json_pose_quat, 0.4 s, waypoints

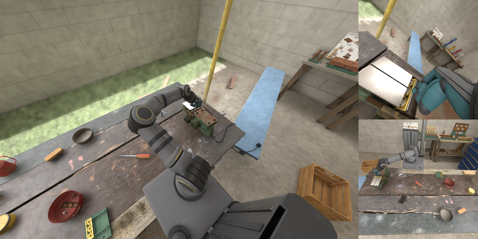R 387 -341 958, 0 0 -100, -25 -97 0, 0, tips 17 37 67, 14 42 105, 5 37 62. Base. Head -38 52. Camera -1 111 1560, 49 -39 -78, -62 -78 0
{"arm": {"position": [0.387, -0.341, 0.958], "rotation": [0.000, 0.992, -0.127, 0.001], "gripper": 0.000, "thumb": [0.017, 0.037, 0.067], "index": [0.014, 0.042, 0.105], "middle": [0.005, 0.037, 0.062]}, "base": [0.000, 0.000, 0.000], "head": [-0.669, 0.899]}

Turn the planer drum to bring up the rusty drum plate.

{"arm": {"position": [0.379, -0.335, 0.963], "rotation": [0.000, 0.992, -0.130, 0.001], "index": [0.014, 0.041, 0.105]}, "head": [-0.653, 0.899]}
